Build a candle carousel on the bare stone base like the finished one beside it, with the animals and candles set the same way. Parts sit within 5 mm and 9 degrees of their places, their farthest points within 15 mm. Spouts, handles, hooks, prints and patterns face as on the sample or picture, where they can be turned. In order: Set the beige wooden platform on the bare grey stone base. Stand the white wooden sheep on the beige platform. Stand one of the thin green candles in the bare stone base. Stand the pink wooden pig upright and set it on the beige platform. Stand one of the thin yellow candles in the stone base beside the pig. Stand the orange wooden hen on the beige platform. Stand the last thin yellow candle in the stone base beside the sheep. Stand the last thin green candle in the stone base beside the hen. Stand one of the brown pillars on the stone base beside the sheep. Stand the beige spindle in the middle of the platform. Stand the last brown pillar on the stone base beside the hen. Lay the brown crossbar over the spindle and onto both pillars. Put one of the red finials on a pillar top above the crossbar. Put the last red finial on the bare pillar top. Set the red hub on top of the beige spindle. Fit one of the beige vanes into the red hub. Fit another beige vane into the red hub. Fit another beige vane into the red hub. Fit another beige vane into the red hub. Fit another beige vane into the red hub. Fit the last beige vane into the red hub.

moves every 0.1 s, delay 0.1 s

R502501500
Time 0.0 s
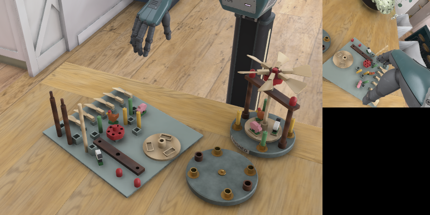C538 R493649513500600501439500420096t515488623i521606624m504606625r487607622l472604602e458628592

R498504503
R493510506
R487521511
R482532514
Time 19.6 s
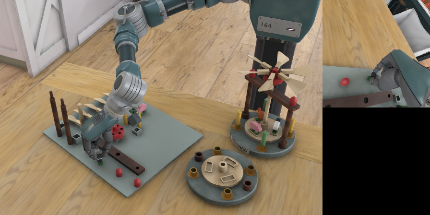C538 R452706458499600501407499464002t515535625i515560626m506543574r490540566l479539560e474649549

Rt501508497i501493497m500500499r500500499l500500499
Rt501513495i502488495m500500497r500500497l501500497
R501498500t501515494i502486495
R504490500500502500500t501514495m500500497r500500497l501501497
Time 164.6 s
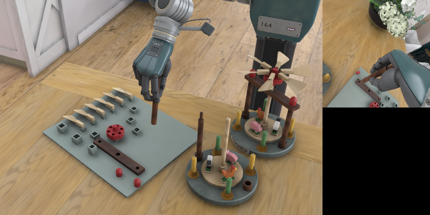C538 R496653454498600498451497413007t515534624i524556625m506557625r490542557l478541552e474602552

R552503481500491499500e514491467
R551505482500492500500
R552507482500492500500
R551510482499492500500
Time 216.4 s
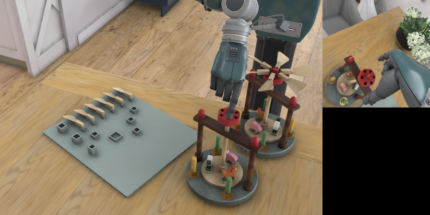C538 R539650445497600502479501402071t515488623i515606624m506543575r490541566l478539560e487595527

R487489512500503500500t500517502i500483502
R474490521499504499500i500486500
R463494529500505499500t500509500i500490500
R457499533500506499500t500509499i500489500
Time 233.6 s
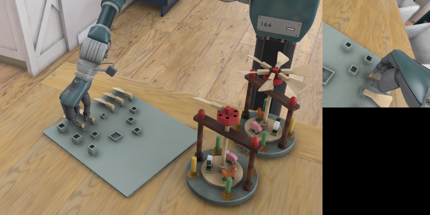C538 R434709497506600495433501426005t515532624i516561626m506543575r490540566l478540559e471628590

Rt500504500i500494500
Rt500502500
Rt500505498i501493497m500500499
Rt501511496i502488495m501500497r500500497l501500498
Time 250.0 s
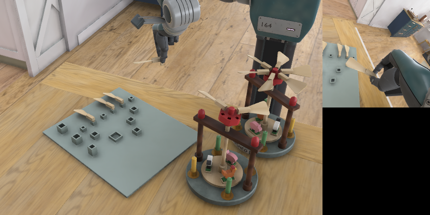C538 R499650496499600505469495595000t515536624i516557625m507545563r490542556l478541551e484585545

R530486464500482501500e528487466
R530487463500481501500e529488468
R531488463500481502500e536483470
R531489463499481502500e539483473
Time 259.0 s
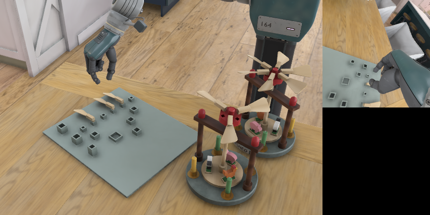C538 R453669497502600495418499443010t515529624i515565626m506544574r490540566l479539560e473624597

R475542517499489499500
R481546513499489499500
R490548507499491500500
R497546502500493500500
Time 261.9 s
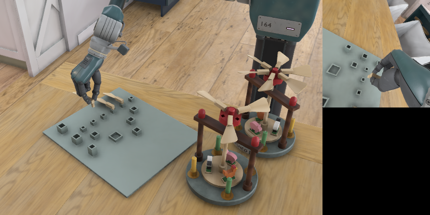C538 R443690504504600495424500435000t515535624i517556626m506544567r491540558l479540553e475629603

R528457486502511502500m500500497r499501499l500501498
R532460483502511502500
R535464482502511502500m500501498r499501499l500501499
R538467480502511501500
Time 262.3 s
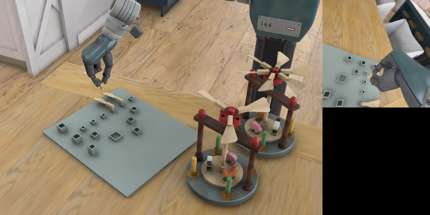C538 R454671498501600496414499449000t515535624i517556626m506544563r490541557l479541551e473624596

R540470479502511501500
R541473478502511501500t503515495r500502499
R542475478501511501500
R543477477501511501500
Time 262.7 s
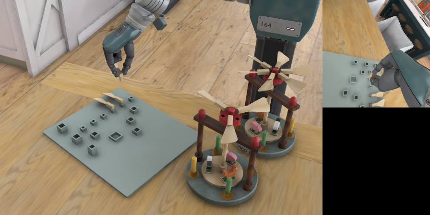C538 R470657489499600499407498464000t515535624i517556626m506545562r490542556l478541551e470614578

R544479477502511501500
R545482476502511501500e516467445
R546484475502511501500e525458448
R546485475502511501500e534452451
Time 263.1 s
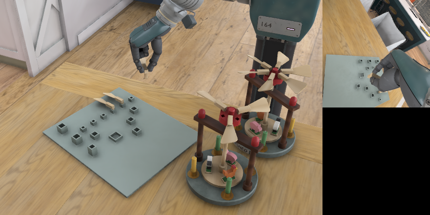C538 R489648478497600501402497480000t515535624i517556626m506545562r490543556l478541551e474601554

R546487476502511501500e541452455
R546489476502511501500e548455458
R546490475502512501500e552461461
R547492475502512500500e551474461
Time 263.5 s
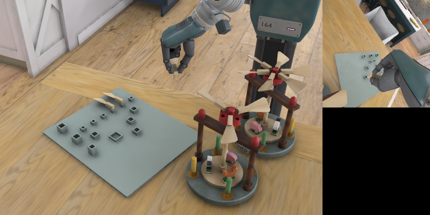C538 R508642467496600505400496497000t515535624i517556626m506545562r490543556l478541551e491581534

R548494475502511500500e552482463
R547498475502511500500e551491464
R546500475501510500500
R540507479501509500500
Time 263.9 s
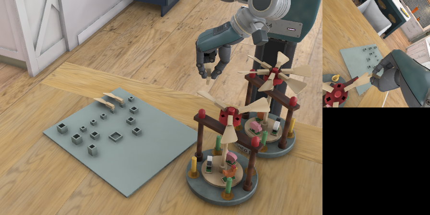C538 R528638456496600509401495515000t515535624i517556626m506545562r490543556l478541551e514573517

R531513485501508500500
R518520494501505500500
R506525501
R500523503
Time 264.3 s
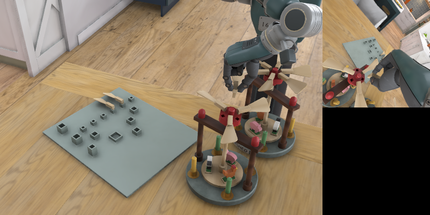C538 R542643449497599511404494526000t515535624i517556626m506545562r490543556l478541551e526578505

R499516502
R500509502
hold
hold
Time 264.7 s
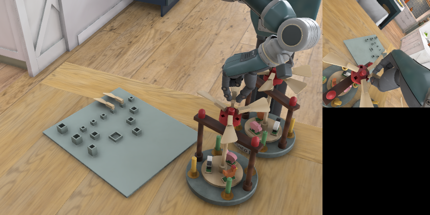C538 R541651450497599511404494526000t515535624i517556626m506545562r490543556l478541551e525581504

hold
R502502501498503501500
R502503501497504502500
R502503501498503502500
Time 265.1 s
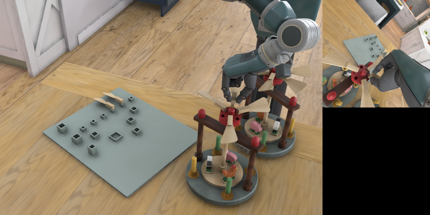C538 R541651450497600509404494529000t515535624i517556626m506545562r490543556l478541551e525581504

R501503501
R501503501500500500500
hold
R501502501
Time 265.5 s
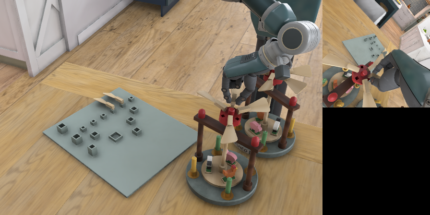C538 R541652450496600508405493530000t515535624i517556626m506545562r490543556l478541551e525581503

R501503501
Rt504515495
hold
hold
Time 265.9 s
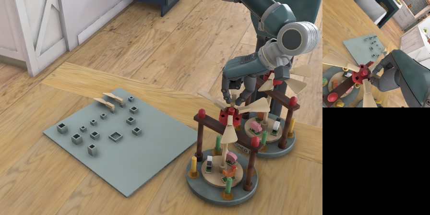C538 R541653450496600508405493530000t516535624i517556626m506545562r490543556l478541551e525581503

hold
hold
R501502501
hold
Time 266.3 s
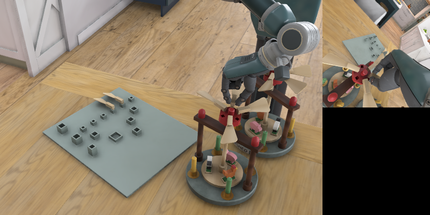C538 R541653450496600508405493530000t516535624i517556626m506545562r490543556l478541551e525581503

hold
hold
R501502501499499500500
R501503502499498500500
R501503503498497500500
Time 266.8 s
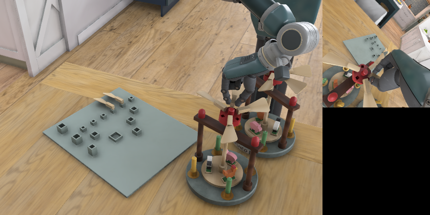C538 R541653450496600508405494529000t517535624i517556626m506545562r490543556l478541551e525581503

R501503503498497500500
R501503502498497499500
R501503502498497499500
R501503502498497500500
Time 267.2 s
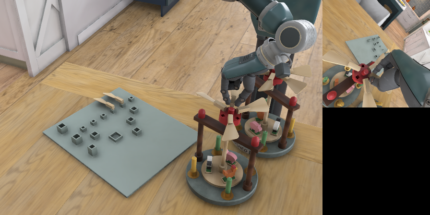C538 R541654451496600505403495525000t517535624i517556626m506545562r490543556l478541551e523581505

R501504502498497500500t501515495e499495504
R500504502498497500500
R500504502498498499500
R501504502498498499500
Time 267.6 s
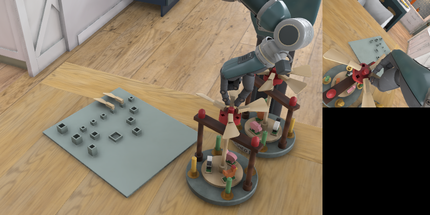C538 R541655451496600501402496521000t516535624i517556626m506545562r490543556l478541551e522579506

R501504502498498500500
hold
hold
R501502500500500500500
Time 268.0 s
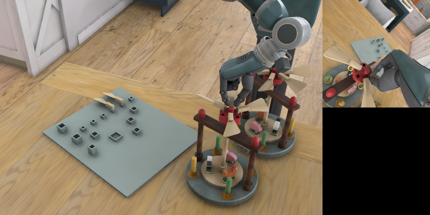C538 R541655452497600499402497519000t516535624i517556626m506545562r490543556l478541551e521579507

hold
hold
R501503501
R501504500500501501500
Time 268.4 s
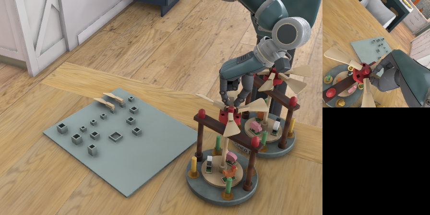C538 R541656452497600499402497519000t516535624i517556626m506545562r490543556l478541551e521579507

R501506500
R502506500501501501500
hold
R501503500
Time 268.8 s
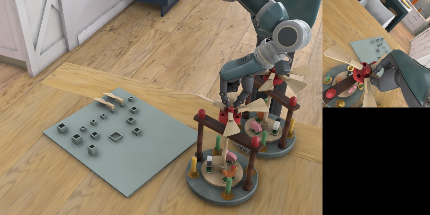C538 R541657452496600499402496520000t516536624i517556626m506545562r490543556l478541551e521579507

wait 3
R501502500t501507498i501492497
R501501500t500499500i500499500
R501500501i500501500
R502499501t500499500i500501500
Rt500498500i500502500
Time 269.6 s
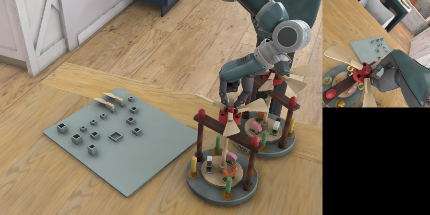C538 R541656452496600500402496520003t515534624i517558626m506545562r490543556l478541551e521579507

hold
Ri500502500
Rt501498500
R501499500i500502500
R501491501t500496500i499506499m500500502r500500503l501498502
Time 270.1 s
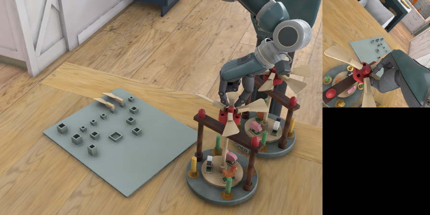C538 R541656452496600500402496520005t515532624i517560626m506545562r490543556l478541551e521579507

R501483503500501500500t500495500m500498507r500498506l500498505
R497482509500506500500t500497501i499503500m500499505r500496505l500499504
R490485515500510500500t500500501m500499507r500498505l500500503
R481490521500514500500m500500505r500501503
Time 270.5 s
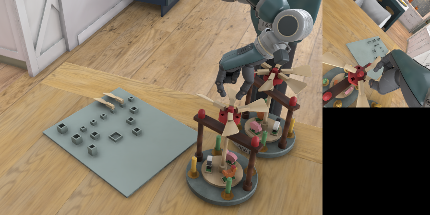C538 R539649454496600500403496526012t515528624i516565625m506544568r490540561l478540555e521576509

R474495527501517500500m500500505r500501503l500500502
R471499530501519499500r500500502e479495520
R470501530501519499500m500500502l500500502
R471503529501519500500r500499501
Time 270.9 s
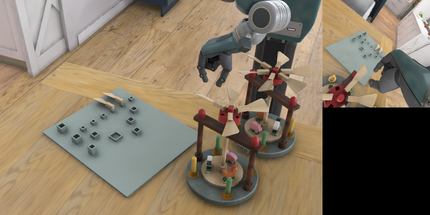C538 R528647466498600501413497549010t516529625i516565626m507544573r490541565l478540557e513574517

R471504529501519500500
R471506529501519500500l501500501
R471507529501519500500e478502523
R472508529500519499500e479503524
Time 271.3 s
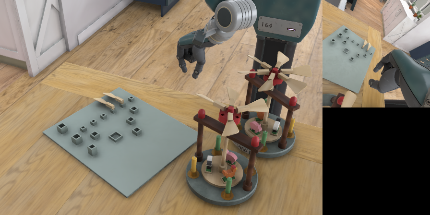C538 R514649478499600503431497572010t516529625i516565626m507543574r490540566l478539559e502575526

R472509529500518499500e478505526
R472511529501518499500e478508525
R472511528501519500500e479509526
R472512527500519500500e480510527
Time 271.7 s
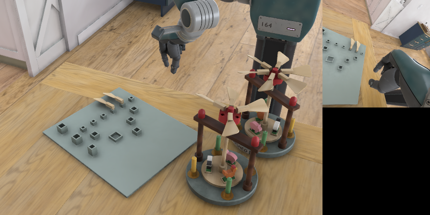C538 R502654491502600504454498589010t516529625i516565626m507543574r490540566l479539559e492577537

R472513527500519499500e481511528
R473515528500519499500e480516529
R473516527500518500500e477525530
R473518526500518500500e477529531
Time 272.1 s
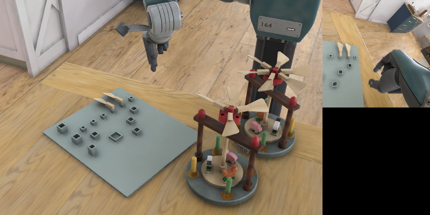C538 R489660503504600503481498598010t516529625i516565626m507543574r490540566l479539559e483583549

R473520526500519499500e479531531
R475521526500519499500e483531531
R476523525500518500500e486532529
R477525523500518500500e488535529
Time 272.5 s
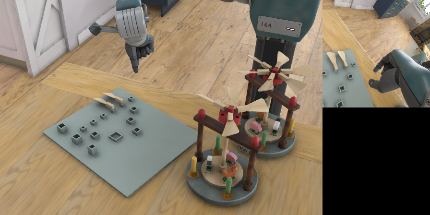C538 R477668514506600501509498600010t516529625i516565626m507543574r490540566l479539559e474597563

R478527522499519500500e491532526
R480530520499519500500e494529523
R483532518499518499500e496526518
R486536515499518499500e498522516
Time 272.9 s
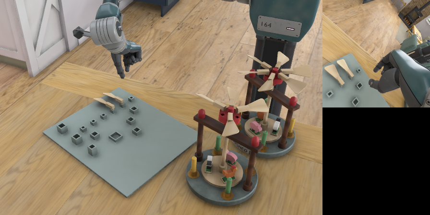C538 R467681524507600499537499593010t516529625i516565626m507543574r490540566l479539559e470611574

R489538512499519500500e499518511
R493537508499518500500e499517507
R497534505499515500500e499514503
R500527502499511500500e499509499
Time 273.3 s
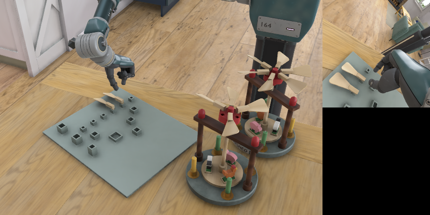C538 R463697528507600496561499580010t516529625i516565626m507543574r490540566l479539559e469620578

R502519500499507500500e499507498
R502509500e500504501
R501503501500501500500
hold
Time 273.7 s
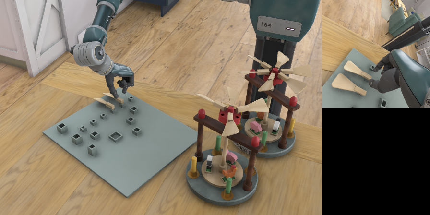C538 R463703528507600495567499574010t516529625i516565626m507543574r490540566l479539559e469623578

hold
hold
hold
R502499500
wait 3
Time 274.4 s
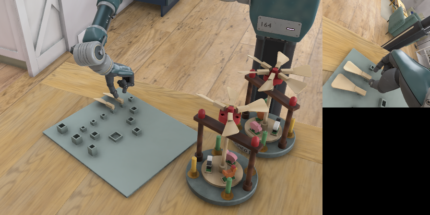C538 R463703528507600495568499574010t516529625i516565626m507543574r490540566l479539559e469623578

R501508500
R501515499t500505500i500497500
R501517499t499507500i500495500
R502513499t499507500i500494500
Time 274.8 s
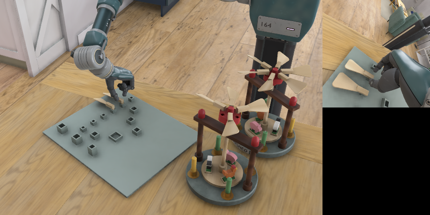C538 R463707528507600495568499574007t516531625i516563626m507543574r490540566l479539559e469624577

R502508500t500507499i501494500
Rt500506499i501494500
Rt501505498i501495498
Rt501511496i501490496m500500497r500500498l500500499
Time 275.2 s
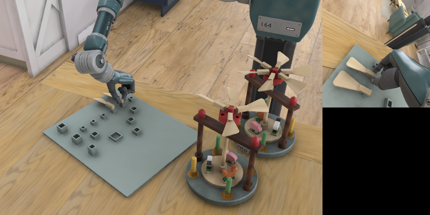C538 R463710528507600495568499574000t515536625i516559627m507543574r490540566l479539559e469624575

Rt502516494i503485494r500500497l500500497
Rt502516494i503485494m500500497r500500497l501500497
R501498501i503484494m500500497r500500497
R500489501500499501500m500500497r500500497l501501498
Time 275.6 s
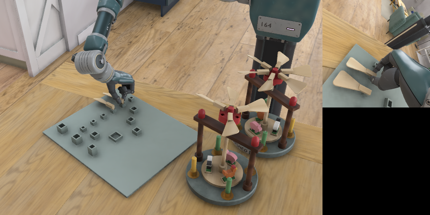C538 R463710528507600495568499574000t515538624i517558626m507544571r490540563l479540556e469624575

R500477501500498501500i501484494m500500497l500500498
R501462500500494501500m500500497r500500497l500500498
R504452497500490502500m500500497l500500498
R509448492500489502500m500500497r500501497l500501498
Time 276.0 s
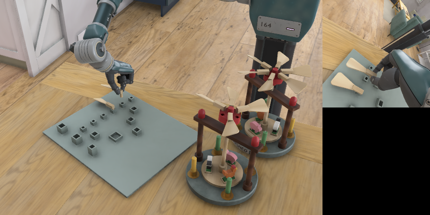C538 R463698528506600495563500578000t515538624i516558625m507544567r490540560l479540554e469623579

R514449487501489502500
R518452481501488502500m500501497l500501498
R522456476501488502500r500501499e501477478
R526459473501489502500e503469473
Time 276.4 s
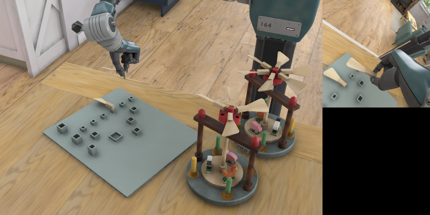C538 R469676521504600496548502588000t515538624i516558625m507544564r490541557l478541551e469618577

R528462471501489502500e506465469
R530467469500488502500r499501499l500501500e509466466
R532470467500488502500e512468464
R533473466500489502500e514473462
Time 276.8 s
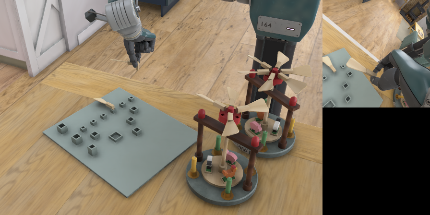C538 R480660507501600497532502595000t515538624i516558625m507545563r490542556l478542551e472604564

R534475465500489501500e516476461
R535478464500489501500e520477460
R536480463499489502500e523478460
R537482463499489502500e526480460
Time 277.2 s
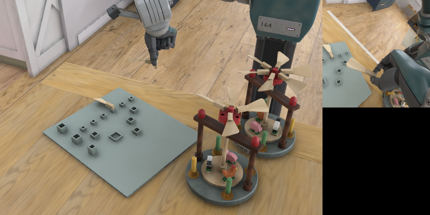C538 R495649491499600498516503599000t515538624i516558625m507545563r490542556l478542551e479593546

R537484462499488501500e530481460
R537487462499488501500e534483460
R537488461499489502500e538484461
R537490461499489502500e541487462
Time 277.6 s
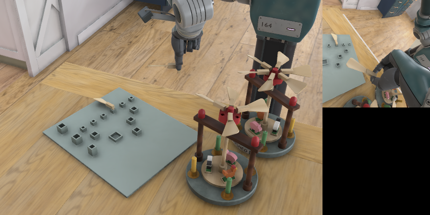C538 R510642474497600496498504600000t515538624i516558625m507545563r490542556l478542551e492585528

R537492461499489501500e544490464
R537496461499489501500e547494465
R537499461498489502500e549498467
R534505465498489502500e544505471
